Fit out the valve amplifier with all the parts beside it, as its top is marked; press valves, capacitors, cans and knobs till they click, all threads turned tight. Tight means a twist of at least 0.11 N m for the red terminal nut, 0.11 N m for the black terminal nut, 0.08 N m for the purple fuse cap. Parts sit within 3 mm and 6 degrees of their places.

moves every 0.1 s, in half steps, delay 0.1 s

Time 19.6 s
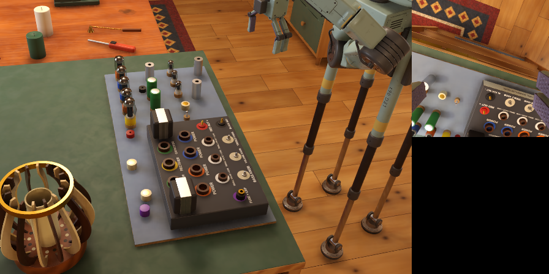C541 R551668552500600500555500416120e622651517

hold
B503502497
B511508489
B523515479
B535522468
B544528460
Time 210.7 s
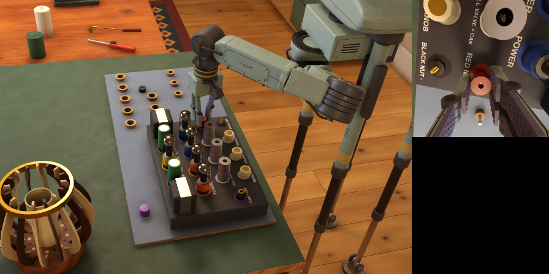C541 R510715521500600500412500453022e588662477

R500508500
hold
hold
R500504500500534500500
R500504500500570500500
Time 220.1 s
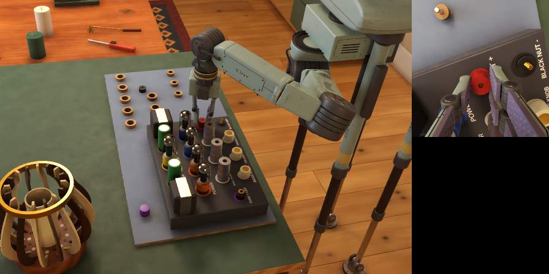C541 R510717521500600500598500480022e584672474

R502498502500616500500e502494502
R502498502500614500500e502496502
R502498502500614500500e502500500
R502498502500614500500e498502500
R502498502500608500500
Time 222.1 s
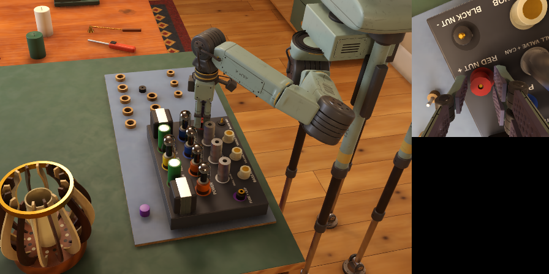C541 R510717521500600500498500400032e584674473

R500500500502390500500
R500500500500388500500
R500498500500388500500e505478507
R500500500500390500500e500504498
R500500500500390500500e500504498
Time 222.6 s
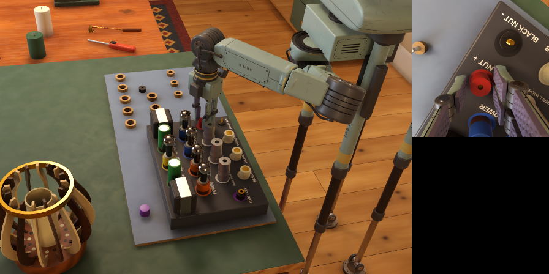C541 R510717522500600500586500448032e588664476

R500500500500390500500e500500500
R500498500500388500500e502494502
R500500500500388500500e500504498
R500502500500388500500e500502500
R500500500500390500500e500504498
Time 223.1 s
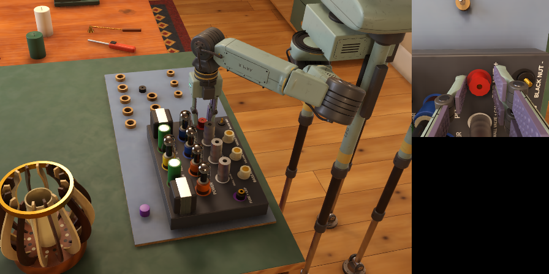C541 R510717522500600500590500543032e588664476

R500500500500388500500e501492504
R500500500500390500500e502496502
R500500500500390500500e500504498
R500500500500390500500e500502500
R500500500500390500500e498506498
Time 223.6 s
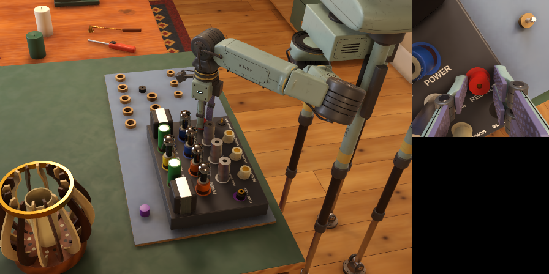C541 R510717522500600500524500597032e588663476

R500500500500390500500e500502500
R500500500500390500500e498504498
R500500500500388500500e501492504
R500500500500388500500e500496502
R500500500500386500500e496502501
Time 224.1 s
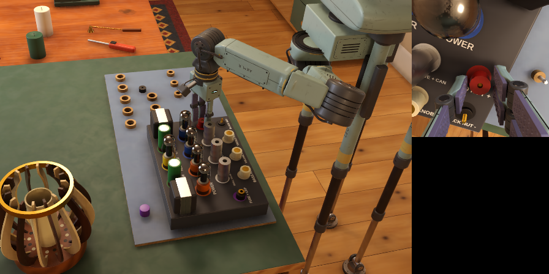C541 R510717522500600500434500575032e588664476

R500500500500388500500e498502500
R500500500500394500479e497508496
R500500500500412500500e498504498
R500500500500434500500
R500500500500464500500
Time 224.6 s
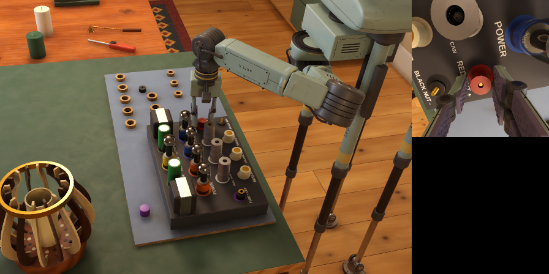C541 R510717522500600500400500491028e588664476

R500500500500492500500
R500500500500532500500
R500500500500568500500
R500500500500594500500
R500500500500606500500e479554483
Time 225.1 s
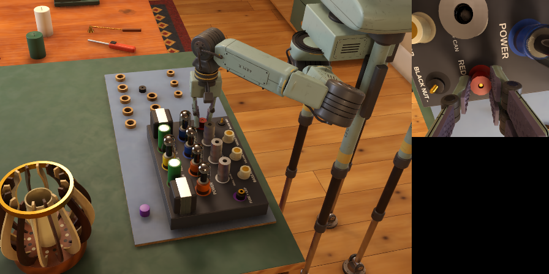C541 R510717521500600500400500506022e587668475

R500500500500612500500e486534490
R500500500500614500500e491518495
R498500500500612500500e498500500
R498500500500614500500e496506499
R498500502500614500500e502492502
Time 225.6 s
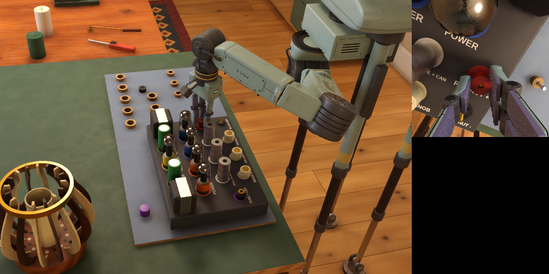C541 R510717521500600500441500581022e585673473

R498500502500614500500e498502498
R498500502500612500500e500498500
R498500502500616500500e496506499
R500500502500614500500e500496502
R500500502500612500500e500500500
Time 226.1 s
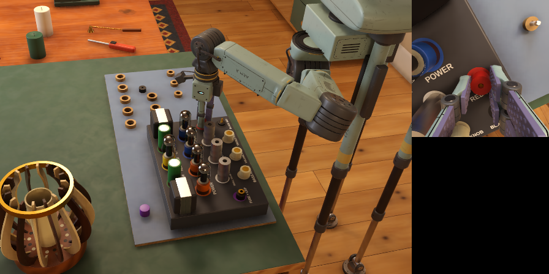C541 R510717521500600500537500593022e584673473

R501500504500614500500e502494502
R501498504500614500500e496500501
R501498504500616500500e500498500
R501498504500614500500e498504498
R503498504500616500500e500500500
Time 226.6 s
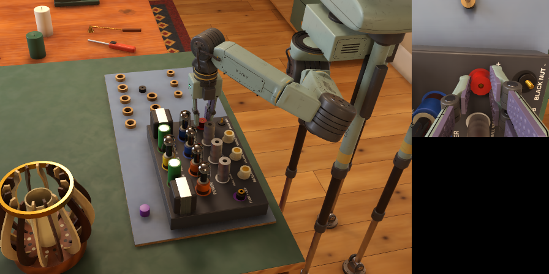C541 R510717521500600500600500509022e584673473

R503498504500612500500e504492501
R502498502502614500500e502496502
R502498502502614500500e500498502
R502498502500612500500e498504500
R502498502500612500500e502494502
